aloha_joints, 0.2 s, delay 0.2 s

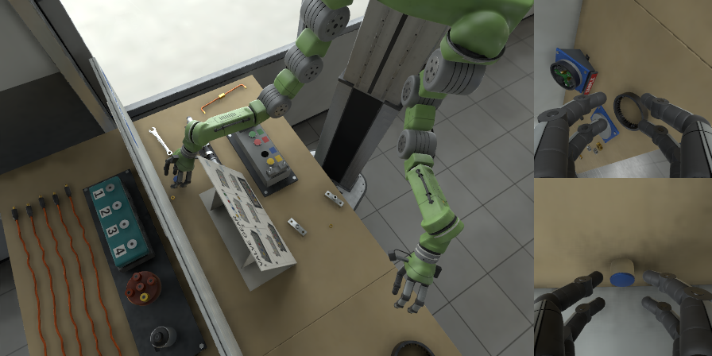R joints 26 17 9 72 21 -74 -70, 626 -458 37, 51 -24 -82, 43 90 0, 46, tips 18 -31 146, 18 31 147, -18 31 147, -18 -31 147. L joints 27 -24 76 61 32 -84 10, 581 418 200, 64 19 -75, -73 -15 -66, 40, tips 18 28 147, 18 -28 147, -18 -27 147, -18 28 146. Torso joints 750. Base. Camera 893 127 1119, -39 -24 -89, -56 82 3
[0.473, -0.426, 1.322, 1.062, 0.555, -1.469, 0.179, 0.31, 0.018, 0.028, 0.147, 0.018, -0.028, 0.147, -0.018, -0.027, 0.147, -0.018, 0.028, 0.146, 0.448, 0.288, 0.161, 1.255, 0.367, -1.296, -1.216, 0.37, 0.018, -0.031, 0.146, 0.018, 0.031, 0.147, -0.018, 0.031, 0.147, -0.018, -0.031, 0.147, 0.750, 0.000, 0.000, 0.000]

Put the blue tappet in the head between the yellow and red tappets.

[0.473, -0.427, 1.322, 1.063, 0.556, -1.469, 0.178, 0.31, 0.018, 0.028, 0.147, 0.018, -0.028, 0.147, -0.018, -0.027, 0.146, -0.018, 0.028, 0.146, 0.448, 0.290, 0.159, 1.250, 0.363, -1.286, -1.220, 0.37, 0.018, -0.031, 0.146, 0.018, 0.030, 0.147, -0.018, 0.030, 0.147, -0.018, -0.031, 0.147, 0.751, 0.000, 0.000, 0.000]
